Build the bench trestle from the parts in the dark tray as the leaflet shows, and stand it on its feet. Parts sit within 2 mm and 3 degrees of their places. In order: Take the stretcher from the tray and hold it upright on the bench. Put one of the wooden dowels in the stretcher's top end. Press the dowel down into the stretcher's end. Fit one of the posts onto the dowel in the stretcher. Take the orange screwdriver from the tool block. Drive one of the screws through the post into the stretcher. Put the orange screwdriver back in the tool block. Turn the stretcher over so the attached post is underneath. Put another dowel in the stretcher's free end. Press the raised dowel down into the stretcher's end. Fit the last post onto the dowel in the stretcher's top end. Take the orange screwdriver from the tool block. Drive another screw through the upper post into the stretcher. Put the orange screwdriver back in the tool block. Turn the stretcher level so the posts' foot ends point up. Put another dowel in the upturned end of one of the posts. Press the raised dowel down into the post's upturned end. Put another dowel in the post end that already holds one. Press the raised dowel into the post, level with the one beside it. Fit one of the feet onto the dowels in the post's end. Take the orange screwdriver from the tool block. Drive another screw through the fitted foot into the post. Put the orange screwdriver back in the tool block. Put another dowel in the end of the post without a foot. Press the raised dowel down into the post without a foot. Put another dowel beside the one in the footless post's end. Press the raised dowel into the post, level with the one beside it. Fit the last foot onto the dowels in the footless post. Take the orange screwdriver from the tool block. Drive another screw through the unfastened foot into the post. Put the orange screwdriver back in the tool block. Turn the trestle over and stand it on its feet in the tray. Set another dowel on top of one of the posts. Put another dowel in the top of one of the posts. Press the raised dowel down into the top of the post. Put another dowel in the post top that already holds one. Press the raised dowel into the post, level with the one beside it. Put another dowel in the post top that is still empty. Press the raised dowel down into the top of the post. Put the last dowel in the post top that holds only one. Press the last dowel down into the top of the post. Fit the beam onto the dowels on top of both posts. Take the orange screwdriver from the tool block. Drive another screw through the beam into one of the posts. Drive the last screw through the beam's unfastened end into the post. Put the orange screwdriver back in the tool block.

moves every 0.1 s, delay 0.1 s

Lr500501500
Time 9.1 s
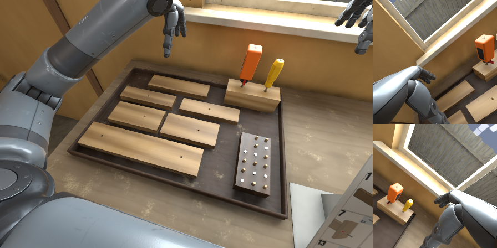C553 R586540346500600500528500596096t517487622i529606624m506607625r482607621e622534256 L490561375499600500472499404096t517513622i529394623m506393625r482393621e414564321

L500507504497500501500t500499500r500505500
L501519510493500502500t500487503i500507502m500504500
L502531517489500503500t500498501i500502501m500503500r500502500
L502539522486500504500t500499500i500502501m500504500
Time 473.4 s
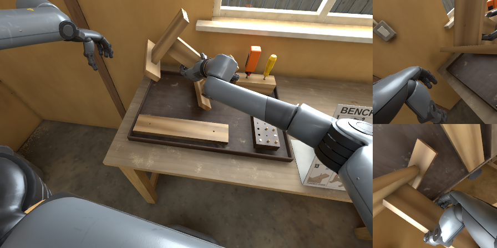C553 R508602410492505600438578491063t516509624i527588625m506589624r484589621e577569294 L419591396500600500470500405067t517495623i527411624m506412625r484412621e386524289

R493514498502502480500
R493516498502502480500t506547487i498469495m500482498r500491500
R493517498502502480500
R493517498502502480500
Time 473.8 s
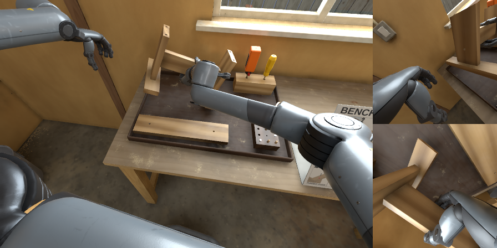C553 R505609410497504600465594496063t516509624i527589625m506590624r484590621e568568296 L419591396500600500470500405067t517495623i527411624m506412625r484412621e386524289

R494517498502502482500
R495517498501501485500
R497517498501501488500
R498516498501501492500e480504498
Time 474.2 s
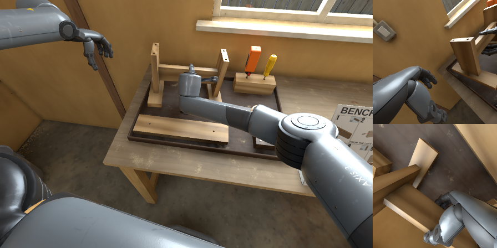C553 R503617410500501600493600499063t516510624i527589625m506590625r484590621e556570297 L419591396500600500470500405067t517495623i527411624m506412625r484412621e386524289

R499512498e487502499
R500507498500500499500e493500500
R501505497e497499501
R501504498e497498501
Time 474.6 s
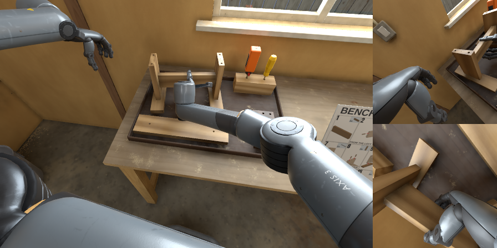C553 R502624410501500600501600500063t516510624i527589625m506590625r484590621e549571296 L419591396500600500470500405067t517495623i527411624m506412625r484412621e386524289

R501503499500500501500e497498502
R501504499e498499501
R500506499e497501500
R500507499e496504500
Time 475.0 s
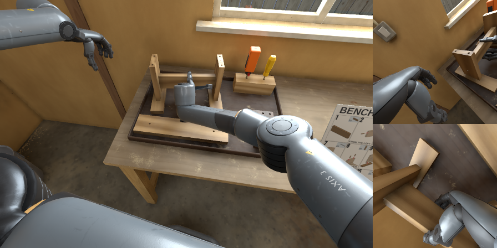C553 R502626411501499600501600501063t517508624i527588625m506588625r484589621e548571297 L419591397500600500470500405067t517495623i527411624m506412625r484412621e386524290

Re498503500
Rt506550486i498472496m500486498
hold
hold
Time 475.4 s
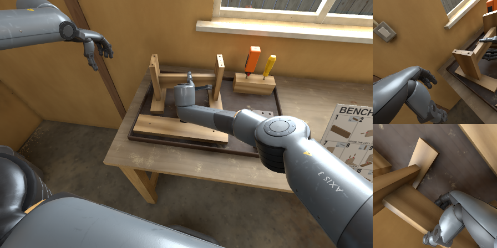C553 R502626411501499600501600501063t517506624i527586625m506586625r484587621e547571297 L419591397500600500470500405067t517495623i527411624m506412625r484412621e386524290

hold
hold
hold
R500502499
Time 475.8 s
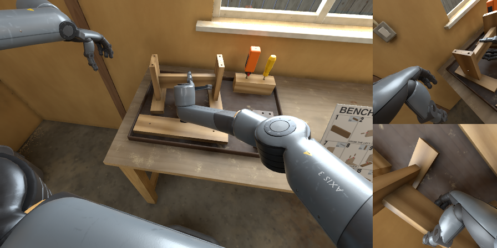C553 R502626411501499600501600501063t517506624i527586625m506586625r484587621e547571297 L419591397500600500470500405067t517495623i527411624m506412625r484412621e386524290

R500501500500500500500t504539493i498479498m500490499r500495500
R500500500t501514500i499493500m500496500r500498500
Rt500499500i500501500m500501500r500501500
Rt500499500i500501500m500501500r500501500
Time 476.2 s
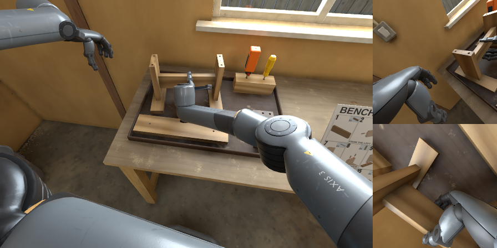C553 R502626411501499600501600501064t517506624i527587625m506587625r484587621e547571297 L419591397500600500470500405067t517495623i527411624m506412625r484412621e386524290

Rt500499500i500501500m500502500r500502500
Rt500499500i500502500m500502500r500503500
Rt500495499i500505500m500505500r500505500
Rt500491499i501511500m500510500r499510500
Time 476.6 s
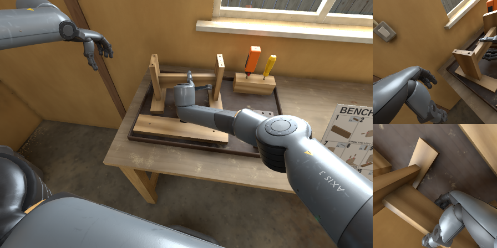C553 R502626411501499600501600501069t517503624i527589625m506589625r484589621e547571297 L419591397500600500470500405067t517495623i527411624m506412625r484412621e386524290

Rt500489500i501513500m500514500r499513500
Rt500493501i501508500m500509500
Rt500498500i500501500m500503499r500503500
Rt500501500i500497500m500498499r500498500
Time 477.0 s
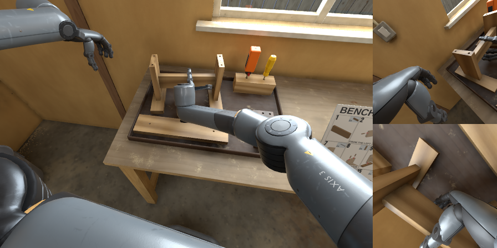C553 R502626411501499600501600501094t517492623i529603624m506603625r482603621e547571297 L419591397500600500470500405067t517495623i527411624m506412625r484412621e386524290

Rt500501500r500497500
hold
hold
hold
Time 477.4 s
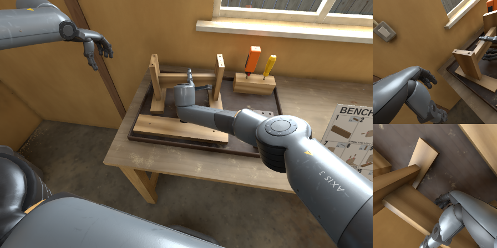C553 R502626411501499600501600501091t517493623i528600625m506601624r483600621e547571297 L419591397500600500470500405067t517495623i527411624m506412625r484412621e386524290

hold
hold
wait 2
R500500499
R500500494
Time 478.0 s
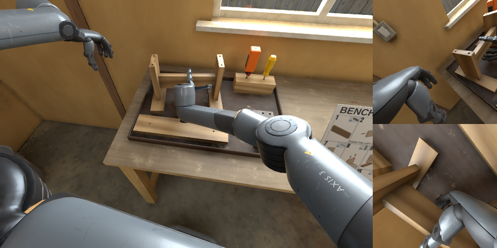C553 R502626411501499600501600501091t517493623i528600625m506601624r483600621e547571297 L419591397500600500470500405067t517495623i527411624m506412625r484412621e386524290

R500500488
R501500479
R501500471
R501500467
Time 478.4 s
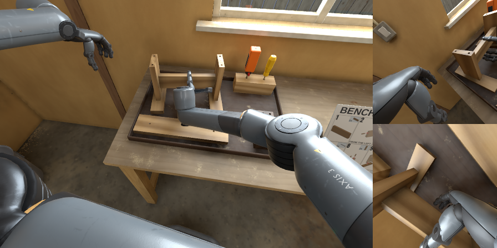C553 R502626406501499600501600501091t517493623i528600625m506601624r483600621e554570298 L419591397500600500470500405067t517495623i527411624m506412625r484412621e386524290

R500500467
R499500471
R501498476e516496499
R511491484e520490500
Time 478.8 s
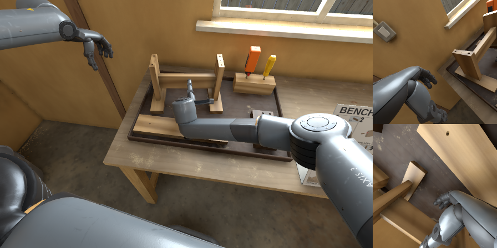C553 R502626392500499600501600501091t517493623i528600625m506601624r483600621e564569297 L419591397500600500470500405067t517495623i527411624m506412625r484412621e386524290

R522483491
R532475494500501500500
R539470493
R542467492500501500500
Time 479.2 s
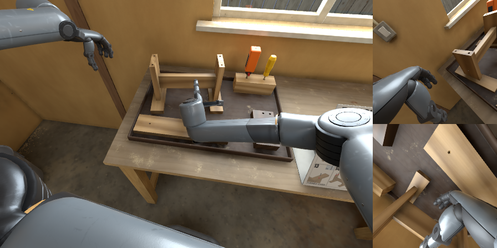C553 R510620386501500600501600500091t517493623i528600625m506601624r483600621e576563296 L419591397500600500470500405067t517495623i527411624m506412625r484412621e386524290

R541468492
R541467492500502500500
R538470492
R524481496
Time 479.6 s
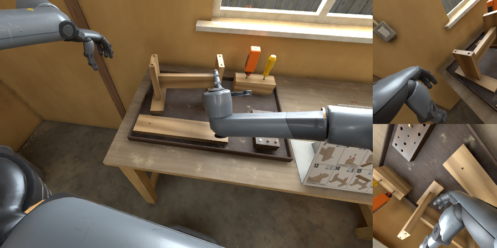C553 R528606383502500600501600500091t517493623i528600625m506601624r483600621e593553291 L419591397500600500470500405067t517495623i527411624m506412625r484412621e386524290

R508493499
hold
R499500501
hold
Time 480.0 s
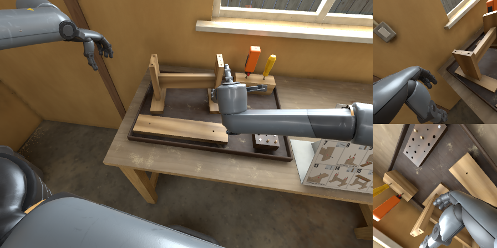C553 R534601382503500600501600500091t517493623i528600625m506601624r483600621e598550288 L419591397500600500470500405067t517495623i527411624m506412625r484412621e386524290

hold
R518486496
R535473492500501500500
R543468491
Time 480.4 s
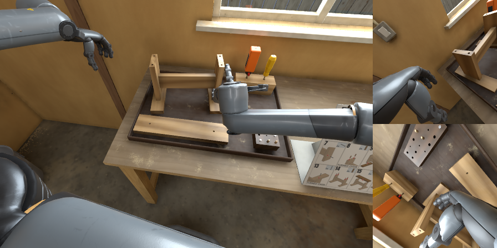C553 R536599381503500600501600500091t517493623i528600625m506601624r483600621e601548286 L419591397500600500470500405067t517495623i527411624m506412625r484412621e386524290

R542468490500501500500
R542470490500502500500
R542472489
R543473488500502500500e520479465
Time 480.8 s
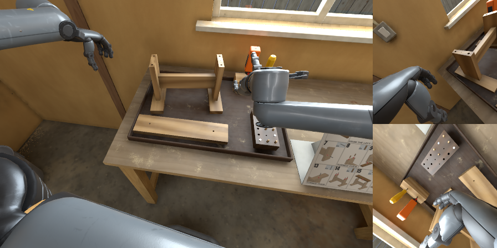C553 R552587378504500600501600500091t517493623i528600625m506601624r483600621e612539274 L419591397500600500470500405067t517495623i527411624m506412625r484412621e386524290

R544476487500503500500e517479464
R545478485501503500500
R545480484500503500500
R546481484500503500500
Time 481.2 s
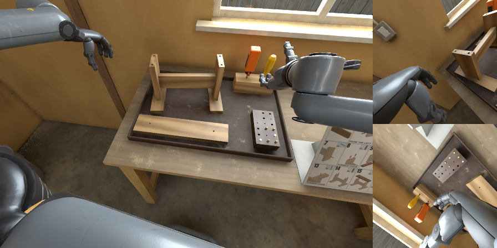C553 R571576372508500600501600500091t517493623i528600625m506601624r483600621e620530257 L419591397500600500470500405067t517495623i527411624m506412625r484412621e386524290

R545484483500503500500
R545485482500503500500
R546485481500504500500
R547485481500504500500
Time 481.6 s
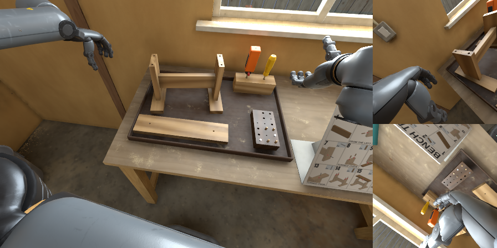C553 R591568365512500599501600500091t517493623i528600625m506601624r483600621e624526240 L419591397500600500470500405067t517495623i527411624m506412625r484412621e386524290

R546485482500503500500
R546485482500503500500
R546485482501504500500
R546485482501504500500
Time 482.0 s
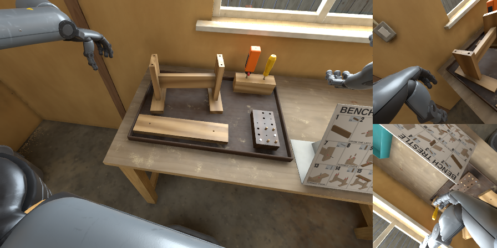C553 R614561356517500598500600500091t517493623i528600625m506601624r483600621e624523225 L419591397500600500470500405067t517495623i527411624m506412625r484412621e386524290

R546486482500504500500
R546485481500504500500
R545486482500503500500
R535489486500502500500
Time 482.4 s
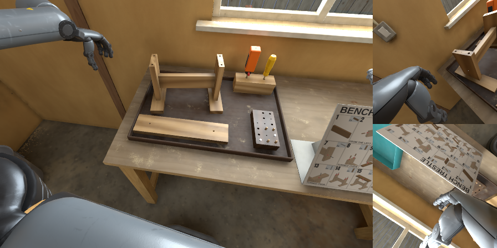C553 R635555348523500597500600500091t517493623i528600625m506601624r483600621e622522214 L419591397500600500470500405067t517495623i527411624m506412625r484412621e386524290

R524492491500502500500
R512496495
hold
R500499500
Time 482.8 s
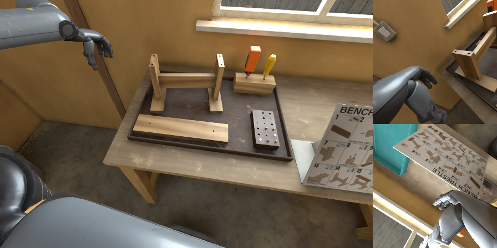C553 R646551343525499597500600501091t517493623i528600625m506601624r483600621e620522210 L419591397500600500470500405067t517495623i527411624m506412625r484412621e386524290

hold
R500500500
hold
Lt500501500i500498501m500505499r500501500
Lt500507500i501492501m500522490r501516496
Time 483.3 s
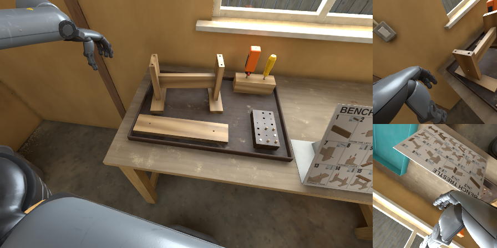C553 R646551343525500597500600500091t517493623i528600625m506601624r483600621e621521210 L419591397500600500470500405067t517495623i527411624m506412625r484412621e386524290

Lt500513500i501487500m500536473r503539479
Lt500515499i501487499m500535461r503542460
Lt500511498m500521463r502528452
hold
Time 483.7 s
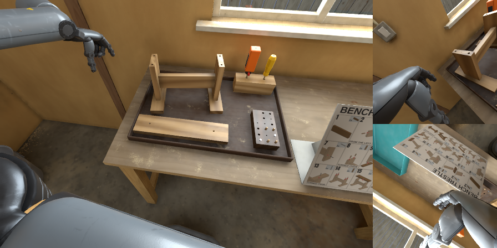C553 R646551343525500597500600500091t517493623i528600625m506601624r483600621e621521210 L419591397500600500470500405067t517505624i528400625m506443606r486442608e386524290

hold
Lm500500497
hold
Li500498499
hold
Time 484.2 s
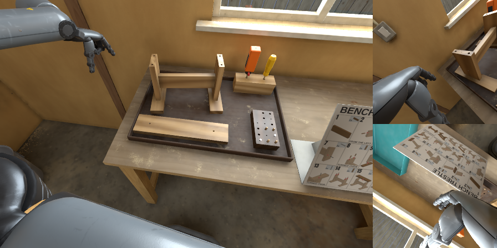C553 R646551343525500597500600500091t517493623i528600625m506601624r483600621e621521210 L419591397500600500470500405070t517513622i529397624m506456576r487460567e386524290

hold
L512502495500501500500t500492502i500501500
L526505489500502500500t500486502i499505500
L537507485500502500500t500484499i499509500
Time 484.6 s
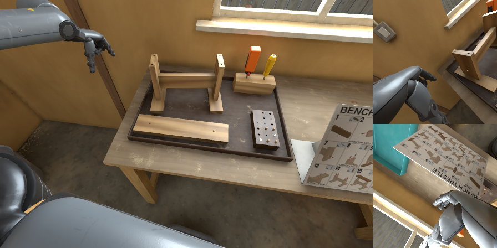C553 R646551343525500597500600500091t517493623i528600625m506601624r483600621e621521210 L421591396500600500469500405067t517511622i528400625m506456575r487460567e386524290

L543508483500502500500t500488495i499507499
L545509482500503500500t500489489
L545510482500503500500t500488486i500505493
L545510482500503500500t500489489i499509487
